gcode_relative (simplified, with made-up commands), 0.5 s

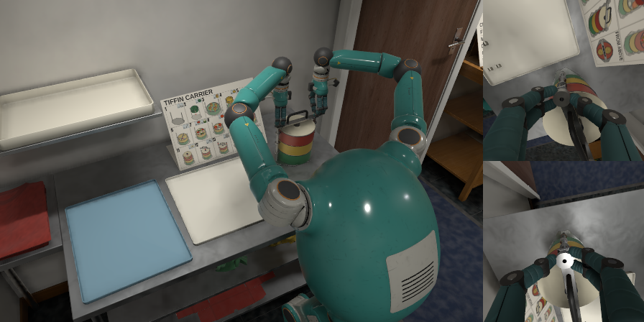R 519 -253 1004, 0 0 -100, -98 19 1, 17, tips 0 -18 145, 12 15 146, -12 17 146. L 533 -77 1004, 0 -1 -100, 89 -46 0, 17, tips 0 17 145, 12 -17 146, -12 -17 146. Base. Camera -462 655 1844, 66 -37 -65, -50 -87 -1

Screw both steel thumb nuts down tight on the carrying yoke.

T1 G91 G1 X-0.2 Y-0.4 Z-0.4 A0.0 B0.0 C-21.9 S19.2
T1 M100 (thumb) 0.0 -10.8 3.9
T1 M100 (index) 0.0 7.4 2.2
T1 M100 (middle) 0.0 9.3 2.5
T2 G91 G1 X-0.8 Y-0.7 Z0.3 A-0.1 B0.2 C-22.2 S19.0
T2 M100 (thumb) 0.0 10.1 3.2
T2 M100 (index) 0.0 -8.9 2.8
T2 M100 (middle) 0.0 -7.8 2.1
